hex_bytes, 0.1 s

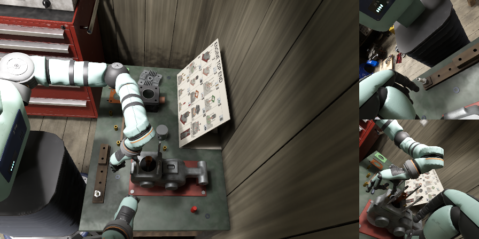R -40 716 146, 7 98 19, 34 -21 92, 8, tips 13 25 105, 13 54 106, 5 36 62. L -77 844 315, 25 97 -2, 89 -23 39, 49, tips 13 3 105, 12 -81 106, 5 -37 62. Base. Camera 1797, 11 85 52, 99 -13 0

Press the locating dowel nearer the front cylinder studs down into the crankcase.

800800800800800800E698008008008008008008008008007FC7F181B80080080064E800800800800800800800800800800800800
